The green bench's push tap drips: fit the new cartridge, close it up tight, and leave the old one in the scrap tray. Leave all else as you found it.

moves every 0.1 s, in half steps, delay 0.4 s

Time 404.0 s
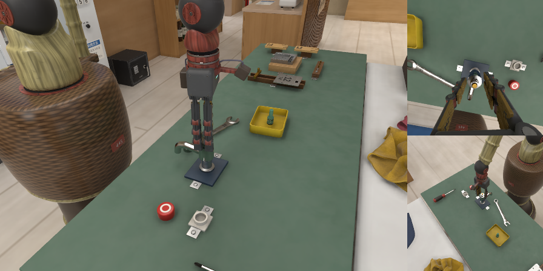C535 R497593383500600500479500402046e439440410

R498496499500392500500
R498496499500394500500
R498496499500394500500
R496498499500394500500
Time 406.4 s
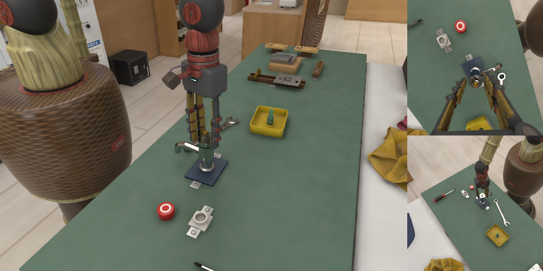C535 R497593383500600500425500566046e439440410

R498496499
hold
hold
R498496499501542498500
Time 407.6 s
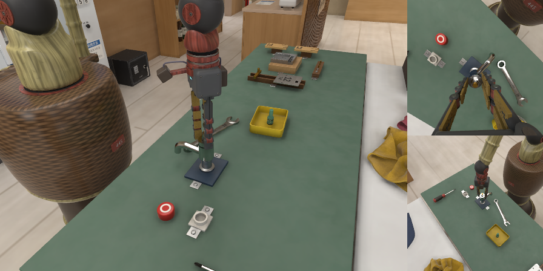C535 R497593383499600501493499600035e439440410

R499496497498606499500
R499496497498606499500
R499496497498606499500
R499496497498606499500
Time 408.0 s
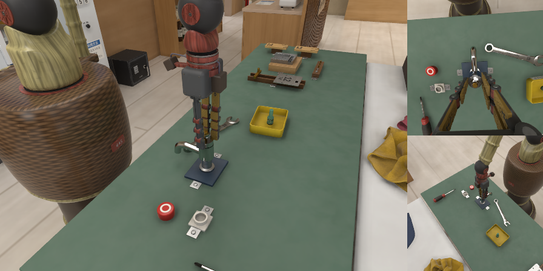C535 R497593383500600501564499577035e439440410

R499496497498606499500
R499496497500608500500
R499496497500608500500
R499496497500606500500
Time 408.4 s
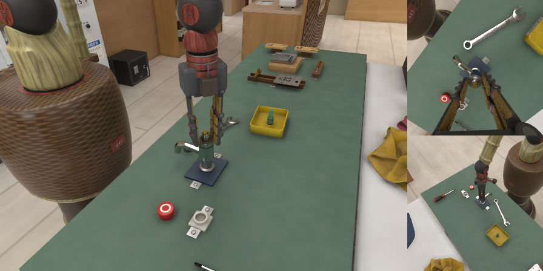C535 R497593383500600500599500512035e439440410

R499496497500606500500
R499496497500606500500
R499496497500606500500
R499496497500606500500
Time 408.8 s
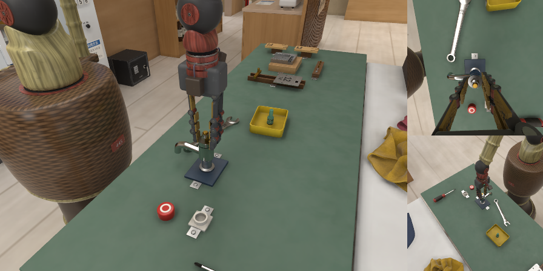C535 R497593383500600500580500440035e439440410

R499496497500602500511
R499496497500574500500
R499496497500544500500
R499496497500518500500
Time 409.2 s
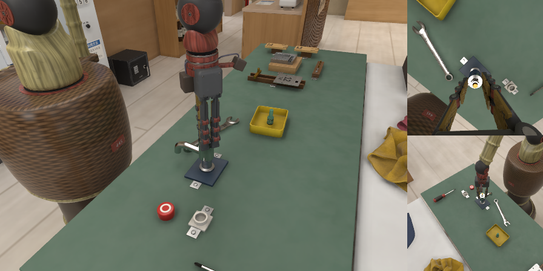C535 R497593383500600500517500402035e439440410

hold
hold
R496498500
hold
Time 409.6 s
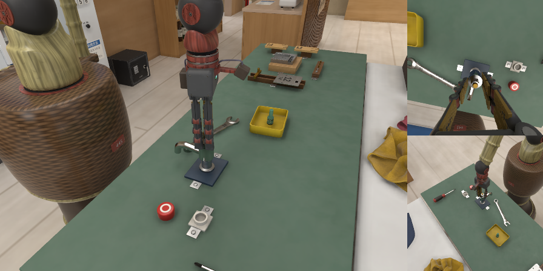C535 R497593383500600500480500402040e439440410

hold
hold
R498496499500456500500
R498496499500410500500
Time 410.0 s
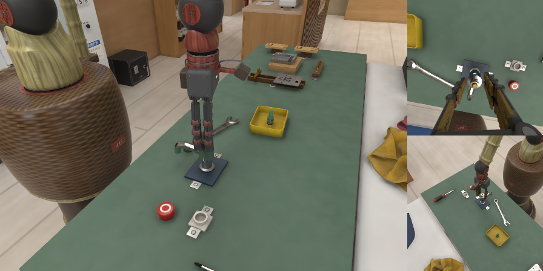C535 R497593383500600500480500402046e439440410

R498496499500386500500
R498498499500384500500
R498498499500384500500
R497498501500386500500
R496496500500386500500
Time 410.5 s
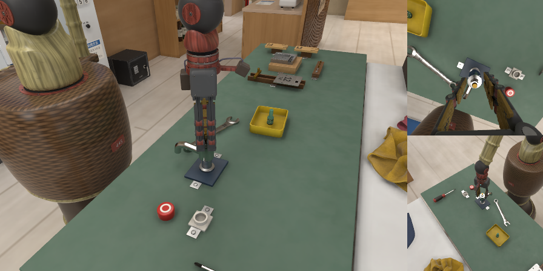C535 R497593383500600500520500402046e439440410

R496496499500386500500
R498496499500386500500
R498498499500386500500
R498498499500384500500
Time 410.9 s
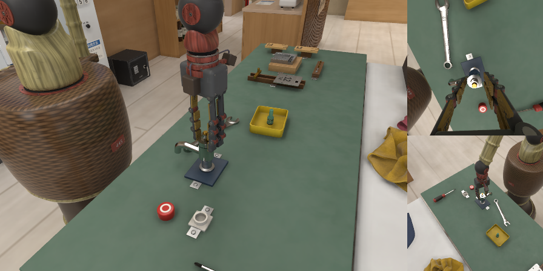C535 R497593383500600500585500448046e439440410

R498498499500384500500
R498496499500386500500
R498496499500386500500
R498496499500384500500
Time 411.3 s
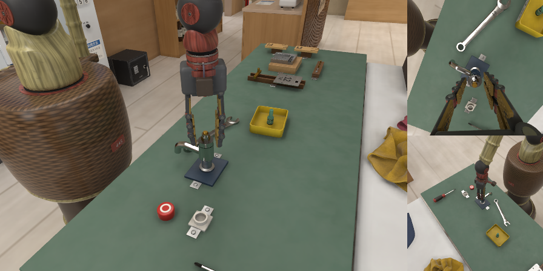C535 R497593383501600500596500527046e438440410

R498498499500384500500
R496498499500386500500
R496498500500386500500
R497496501500386500500
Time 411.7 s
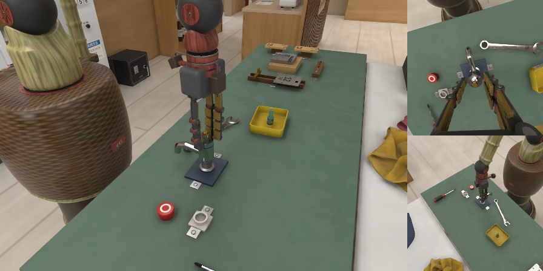C535 R497593383500600500546499589046e439440410

R497496501498384499500
R498498499498384499500
R498498499500386500500
R498498499500386500500
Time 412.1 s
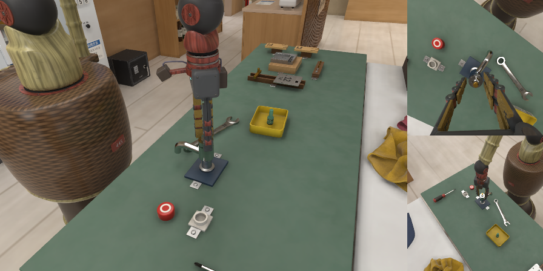C535 R497593383500600501466499594046e439440410

R498496499500386500500
R497496501500384500500
R498496499500384500500
R498498499500386500500
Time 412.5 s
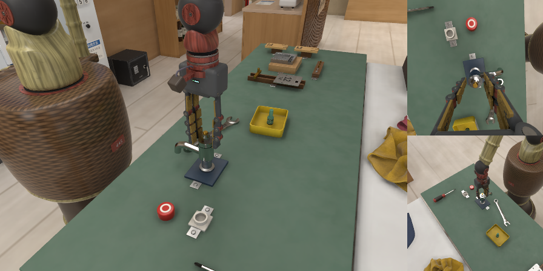C535 R497593383500600500408500540046e439440410

R498498499500392500476
R498498499500422500500
R496496500500456500500
R496496500500482500500
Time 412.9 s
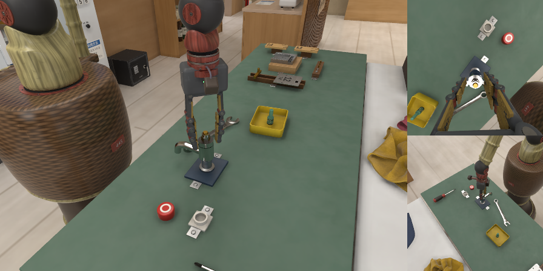C535 R497593383500600500409500459046e439440410

hold
hold
hold
hold
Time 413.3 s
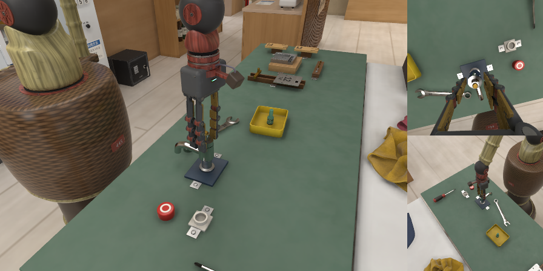C535 R497593383500600500438500422042e439440410

hold
R498498499500544500500
R498498499500590500500
R498498499500612500500
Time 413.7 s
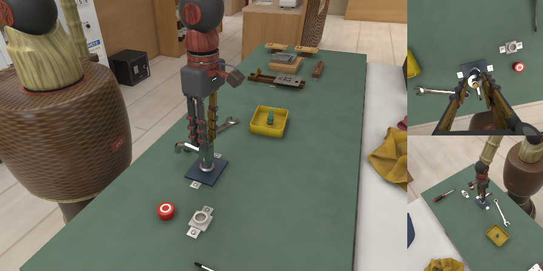C535 R497593383500600500439500421035e439440410

R498498499500612500500
R498498499500614500500
R498498499500614500500
R498498499500614500500
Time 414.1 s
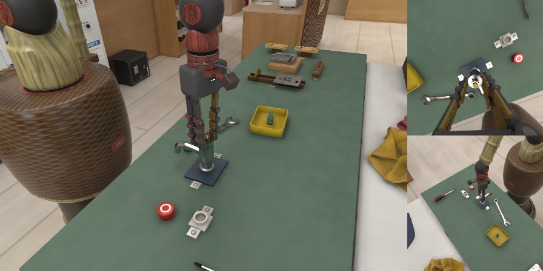C535 R497593383500600500413500451035e439440410

R498498499500614500500
R498498499500614500500
R499498497498612499500
R499498497498612499500
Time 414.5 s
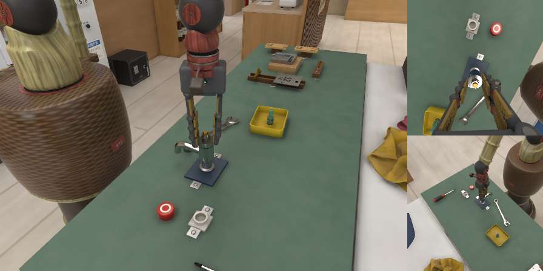C535 R497593383500600500404499529035e439440410

R499498497500614500500
R499498497500614500500
R499498497498614499500
R499498497498614499500
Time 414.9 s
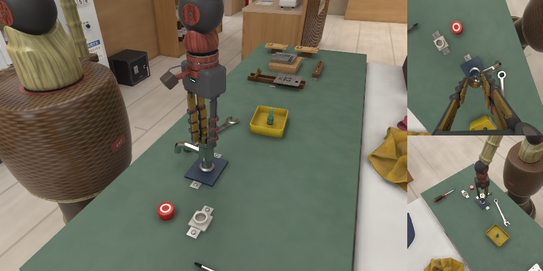C535 R497593383500600500455499589035e439440410

R499498497498614499500
R499498497498612499500
R499498497498612499500
R499498497498614499500
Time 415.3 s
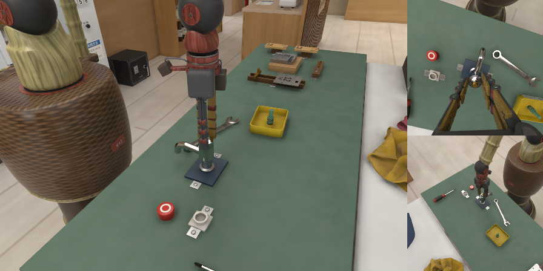C535 R497593383500600501534500594035e439440410

R499498497498614499500
R499498497498614499500
R499498497500612500500
R499498497500600500500
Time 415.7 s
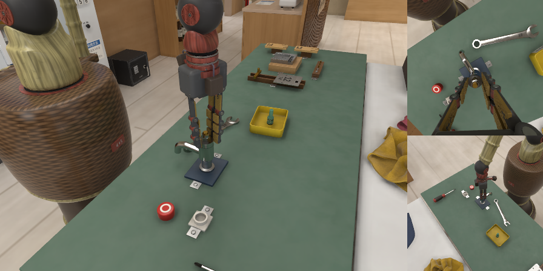C535 R497593383500600501591500541035e439440410

R499498497500588500500
R499498497500574500500
R499498497500562500500
R497498497500546500500
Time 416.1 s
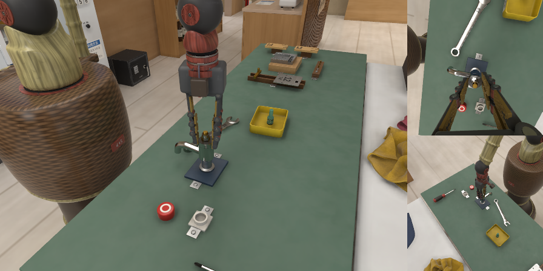C535 R497593383500600500593500463035e439440410

R497498497498532499500
R497498497498518499500
hold
hold
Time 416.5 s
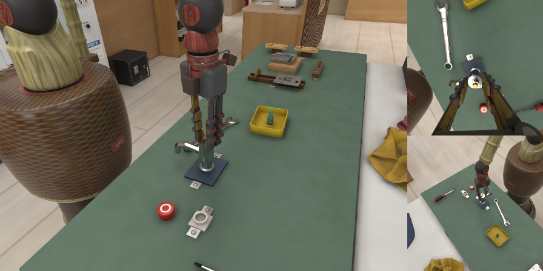C535 R497593383500600500566500425035e439440410

R499498497500500500515
hold
hold
hold
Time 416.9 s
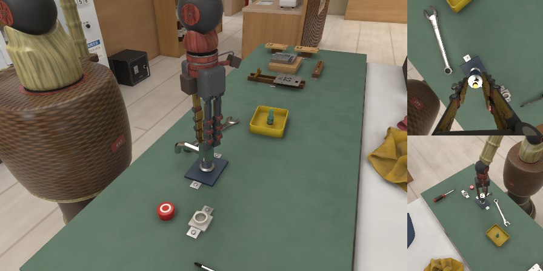C535 R497593383500600500558500419034e439440410

hold
hold
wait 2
R498494499
R498484499
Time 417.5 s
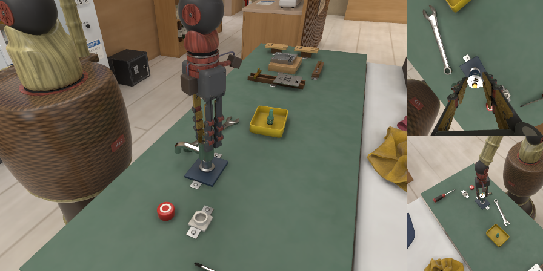C535 R497593383500600500558500418048e439440410

R498470499
R496454500
R498444506500498500500
R503450529500496500500
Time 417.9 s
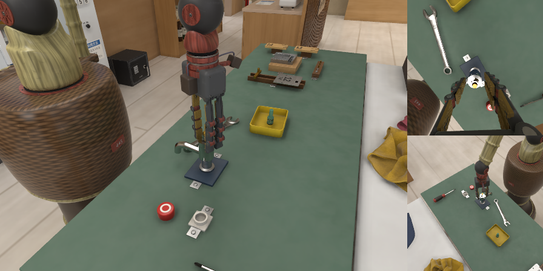C535 R497593383500600500558500419050e438440410

R510462560500494500500
R513480585
R516490599500496500500
R516500604502496501500
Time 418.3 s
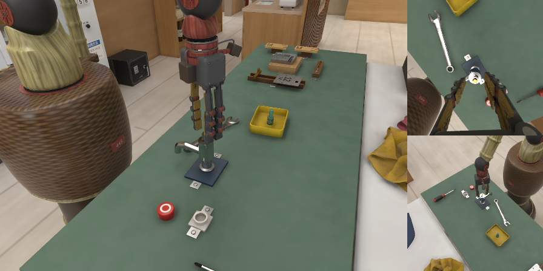C535 R497584384500600500559500419050e432435414

R517506602502494501486
R514524594
R512544582503496499500
R508568555503496499500
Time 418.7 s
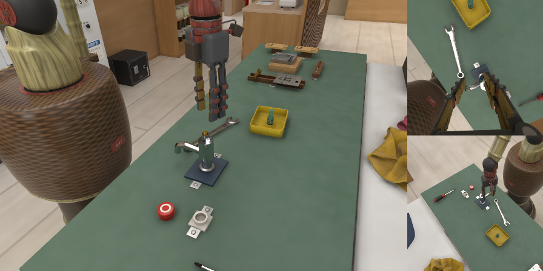C535 R500580402500600499561499421050e432433422

R504582527503494499500
R499578508
R497562501501496498500
R498540499501496498500
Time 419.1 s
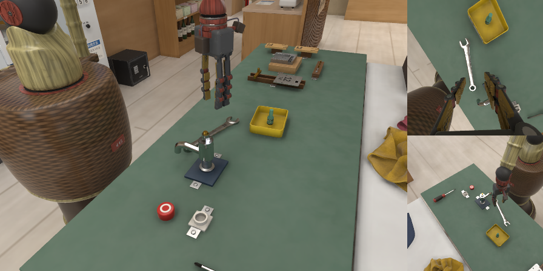C535 R504587420500600499564500423050e439438428

R496524499501496498500
R496512499
R496506499
R498502499
